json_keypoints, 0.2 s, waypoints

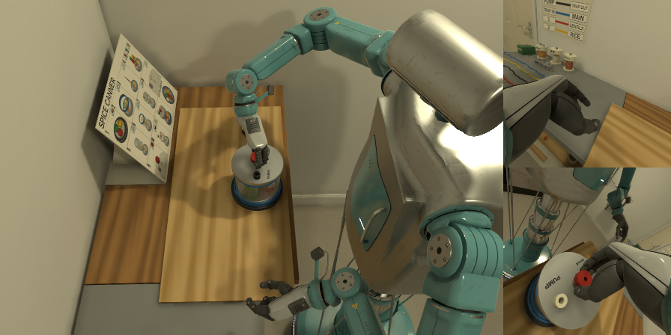R 371 -235 167, 1 0 -100, -27 96 -1, 28, tips 15 24 124, 24 67 126, 7 67 125. L 376 162 150, 62 -53 -57, -65 -76 0, 20, tips 15 -23 124, 15 -71 125, 7 -43 74. Base. Camera 385 593 1180, 0 -62 -79, -100 1 -1
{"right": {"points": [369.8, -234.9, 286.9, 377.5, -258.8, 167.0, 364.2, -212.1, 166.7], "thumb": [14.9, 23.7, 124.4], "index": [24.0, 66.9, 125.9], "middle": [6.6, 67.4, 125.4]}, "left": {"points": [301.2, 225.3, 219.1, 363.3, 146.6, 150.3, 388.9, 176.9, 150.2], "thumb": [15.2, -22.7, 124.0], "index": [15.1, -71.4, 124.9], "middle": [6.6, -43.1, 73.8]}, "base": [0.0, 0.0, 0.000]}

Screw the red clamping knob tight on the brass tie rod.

{"right": {"points": [370.9, -236.3, 286.3, 369.1, -252.7, 166.3, 374.7, -219.6, 166.4], "thumb": [16.1, 35.8, 122.1], "index": [22.8, 58.4, 123.8], "middle": [6.4, 60.8, 123.3]}, "left": {"points": [301.7, 225.2, 219.0, 363.8, 146.5, 150.1, 389.4, 176.8, 150.0], "thumb": [15.1, -22.7, 124.1], "index": [14.9, -71.2, 124.9], "middle": [6.5, -43.2, 74.0]}}
